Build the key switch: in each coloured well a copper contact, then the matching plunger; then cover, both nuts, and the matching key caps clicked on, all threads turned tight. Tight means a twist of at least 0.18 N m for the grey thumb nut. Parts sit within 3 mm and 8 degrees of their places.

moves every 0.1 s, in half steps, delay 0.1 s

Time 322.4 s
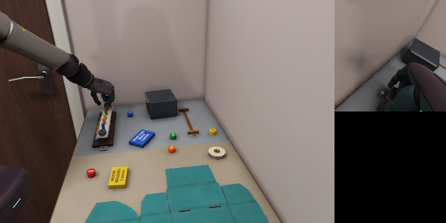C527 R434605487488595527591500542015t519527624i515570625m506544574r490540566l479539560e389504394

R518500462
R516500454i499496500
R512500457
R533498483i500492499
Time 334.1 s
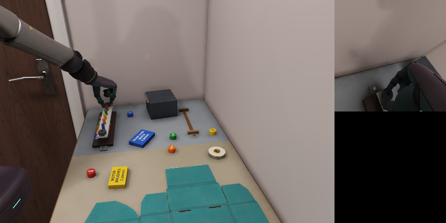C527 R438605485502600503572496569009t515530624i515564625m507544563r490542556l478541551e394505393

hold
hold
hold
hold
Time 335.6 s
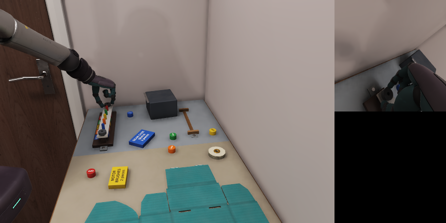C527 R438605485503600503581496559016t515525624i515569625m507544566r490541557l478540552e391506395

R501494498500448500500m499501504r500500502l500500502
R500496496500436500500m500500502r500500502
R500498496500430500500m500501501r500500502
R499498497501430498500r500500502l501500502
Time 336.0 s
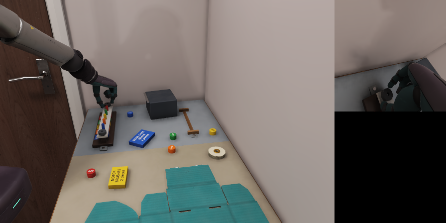C527 R438604485502600502565497576018t514524625i515570625m506543573r490540563l478539557e398505391

R501496498503442499500m500500501r500500502
R501498498503462499500m500500501r500500502
Rl500500501
R498500499
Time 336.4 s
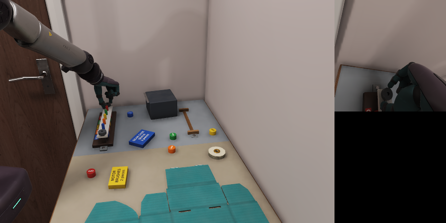C527 R438604485501600503536496593018t514524625i515570625m506543574r490540565l479539558e413506384

R498500499
Rl500500501
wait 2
Rt501506500i500496500
hold
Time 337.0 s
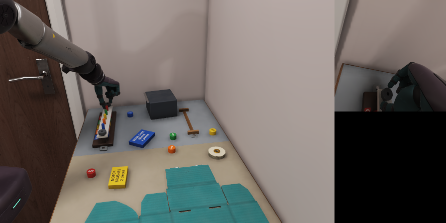C527 R438605485501600504533496594018t514524625i515570625m506543574r490540566l478539560e415507383

Rt501506500i500495500
Rt500501500i500495500
Rt500502499i500499500
Rt501514496i502488497m500500499r500500499l501500499
Rt502526491i503477491m500500497r500500497l501500497
Rt503533486i505470486
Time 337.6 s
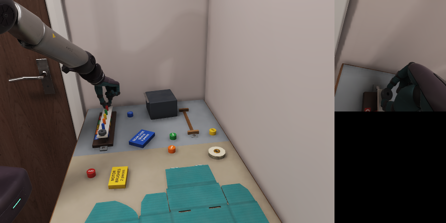C527 R438605485501600504534496594010t515529624i516565626m506543574r490540566l479539560e415507383

R498498499500506500500m500500497r500500497l501500497
R498498499500516500500i506470487m500500497r500500497l500500498
R498498499500526500500m500500497l500500498
R498498499500532500500m500500497r500500497l500500498
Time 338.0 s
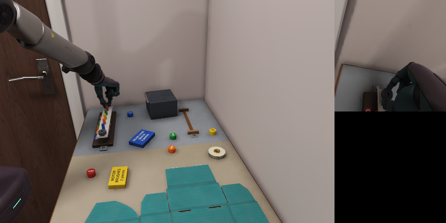C527 R438605485501600504537496593008t515530624i515564625m506544570r491540562l479539556e413506384

R499498497500534500500
R499498497500536500500t506532487m500500497r500501497l500501498
R499498497500536500500
R501498498501536498500m500500497l500501498
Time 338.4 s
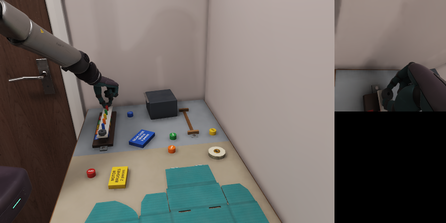C527 R438605485501600503553497585008t513531624i515564625m507544567r491540559l479540554e403505388

R498496499501536498500r499501499
R498496499501536498500e459504525
R500498500501536498500m500501499r499501499l500501499
R500498500500534500500
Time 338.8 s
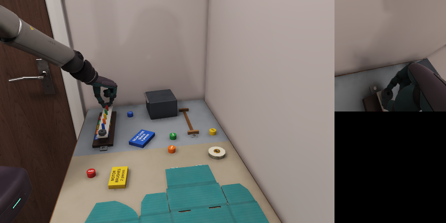C527 R438605485502600503569496572008t514530624i515564625m507544564r490542557l478541552e395505392

R498498499500528500500
R499498497500518500500
hold
hold
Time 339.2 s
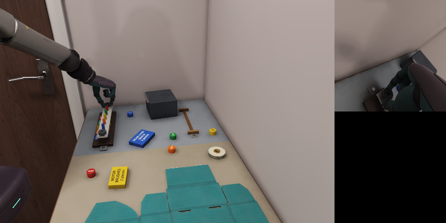C527 R438605485503600503579496561009t514530624i515564625m507545563r490542556l478542551e391506395

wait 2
Rt503517495i503484495
Rt499500500i500499500
Rt500498500i500502500
Rt500496500i500504500
Rt501494500i500505500m500500502r500499502l500499501
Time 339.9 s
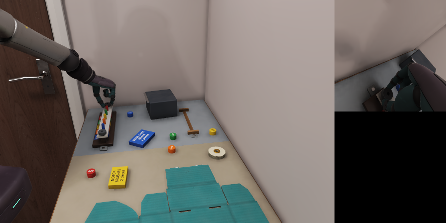C527 R438605485503600503581496559011t514529625i515565626m507545563r490542556l478542551e390506395

R500498500i500505500m500500506r501497503l500500503
Rt501498500i500501500m500498507r500499506l500499503
Rm500499507r500500504l501497504
R499498497500488500500m500500505r500499503l501498505
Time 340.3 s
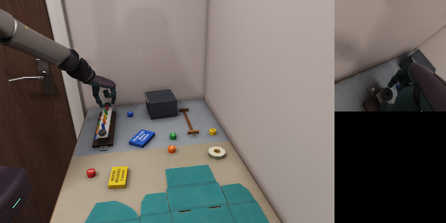C527 R438605485503600503581496559019t515523624i515571625m507544569r490540560l478541554e390506395

R499496497500468500500m500500502r500500502
R500494496500448500500m499500502r500500502
R500496496500436500500r500500502l500500502
R502498496500432500500r500500502
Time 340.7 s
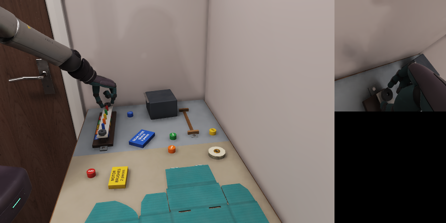C527 R438604485503600502574496567018t515524624i515570625m507543573r490540563l479539558e394505393

R501498498502430501500
R501496498503442499500
R501498498503462499500
hold
